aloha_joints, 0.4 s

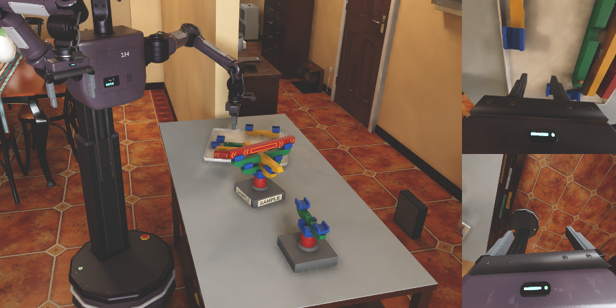R joints -6 146 26 103 -84 57 124, 409 -306 496, 0 1 -100, 0 -100 -1, 110. L joints 89 120 -114 102 -65 -5 -68, 184 582 82, 0 1 -100, 65 -76 0, 48. Torso joints 813. Base. Camera 1642 -834 977, -64 61 -46, 68 73 2
[1.551, 2.088, -1.996, 1.788, -1.132, -0.089, -1.181, 0.44, -0.110, 2.550, 0.454, 1.803, -1.469, 0.993, 2.161, 1.00, 0.813, 0.000, 0.000, 0.000]

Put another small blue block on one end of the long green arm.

[1.551, 2.156, -2.082, 2.000, -1.082, -0.200, -1.054, 0.44, -0.111, 2.552, 0.457, 1.802, -1.469, 0.995, 2.162, 1.00, 0.812, 0.000, 0.000, 0.000]
